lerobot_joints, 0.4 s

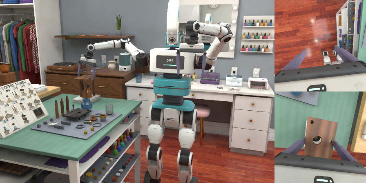R joints 62 139 -80 84 114 -71 -54, 54 -752 202, 15 -15 -98, -2 -99 15, 122. L joints 138 25 -123 72 -47 97 -144, 497 195 375, 0 0 -100, 0 -100 0, 128. Torso joints 391. Base. Camera 1993 392 654, -91 -32 -25, -33 94 0
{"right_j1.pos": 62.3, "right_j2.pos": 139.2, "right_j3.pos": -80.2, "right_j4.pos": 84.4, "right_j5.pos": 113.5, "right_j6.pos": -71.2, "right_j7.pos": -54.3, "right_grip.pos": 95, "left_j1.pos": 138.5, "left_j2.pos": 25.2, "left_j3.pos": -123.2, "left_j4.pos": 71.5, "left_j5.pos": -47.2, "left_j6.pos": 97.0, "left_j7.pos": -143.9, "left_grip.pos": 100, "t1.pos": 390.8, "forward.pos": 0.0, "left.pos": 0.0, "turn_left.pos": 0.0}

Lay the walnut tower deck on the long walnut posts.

{"right_j1.pos": 62.9, "right_j2.pos": 138.9, "right_j3.pos": -80.8, "right_j4.pos": 84.0, "right_j5.pos": 113.6, "right_j6.pos": -70.8, "right_j7.pos": -54.6, "right_grip.pos": 89, "left_j1.pos": 138.5, "left_j2.pos": 25.1, "left_j3.pos": -123.2, "left_j4.pos": 71.6, "left_j5.pos": -47.2, "left_j6.pos": 97.0, "left_j7.pos": -143.9, "left_grip.pos": 100, "t1.pos": 390.8, "forward.pos": 0.0, "left.pos": 0.0, "turn_left.pos": 0.0}
